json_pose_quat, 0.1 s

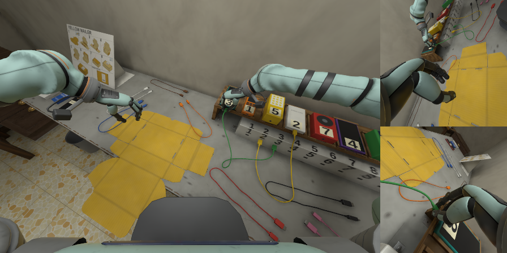R 522 -164 128, 6 -2 -100, 40 92 0, 5, tips 20 32 104, 23 51 107, 4 47 105. L 388 196 217, 0 0 -100, -37 93 0, 28, tips 13 -19 104, 20 -59 105, 5 -60 105. Base. Head 0 48. Camera 122 2 536, 59 0 -81, 0 -100 0
{"right": {"position": [0.522, -0.164, 0.128], "rotation": [0.031, 0.206, 0.978, -0.005], "gripper": 0.005, "thumb": [0.020, 0.032, 0.104], "index": [0.023, 0.051, 0.107], "middle": [0.004, 0.047, 0.105]}, "left": {"position": [0.388, 0.196, 0.217], "rotation": [0.001, -0.187, 0.982, -0.002], "gripper": 0.028, "thumb": [0.013, -0.019, 0.104], "index": [0.020, -0.059, 0.105], "middle": [0.005, -0.060, 0.105]}, "base": [0.000, 0.000, 0.000], "head": [-0.001, 0.839]}

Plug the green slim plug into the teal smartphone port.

{"right": {"position": [0.525, -0.169, 0.127], "rotation": [0.030, 0.232, 0.972, -0.007], "gripper": 0.000, "thumb": [0.017, 0.061, 0.087], "index": [0.016, 0.031, 0.098], "middle": [0.005, 0.031, 0.096]}, "left": {"position": [0.388, 0.195, 0.217], "rotation": [0.001, -0.187, 0.982, -0.001], "middle": [0.005, -0.059, 0.105]}}
